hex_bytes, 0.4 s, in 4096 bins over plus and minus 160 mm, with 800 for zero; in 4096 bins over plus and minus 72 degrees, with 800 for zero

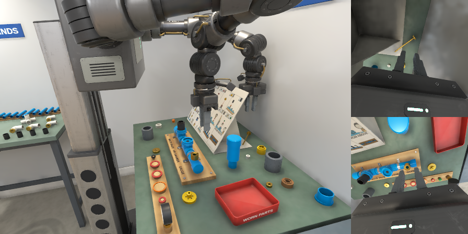R 85 289 612, 0 100 0, 21 0 -98, 26. L 335 336 866, 0 100 0, 99 0 14, 22. Base. Camera 491, -2 38 92, 100 6 0

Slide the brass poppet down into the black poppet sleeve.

800800800800800800C3A8018059C17FF7FE9CCCCC800800800
